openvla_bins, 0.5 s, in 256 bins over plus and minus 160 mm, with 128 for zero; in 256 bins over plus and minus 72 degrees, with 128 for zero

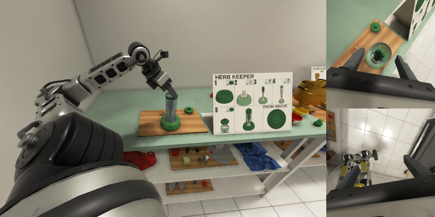R 413 283 -107, 0 84 54, 56 45 -70, 110. L 27 -74 525, 51 50 70, 53 47 -71, 78. Base. Head 56 33. Camera 433, 0 -84 -55

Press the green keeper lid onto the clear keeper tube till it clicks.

128 128 128 128 128 128 255 165 106 165 127 144 142 180 128 128 128 128 128
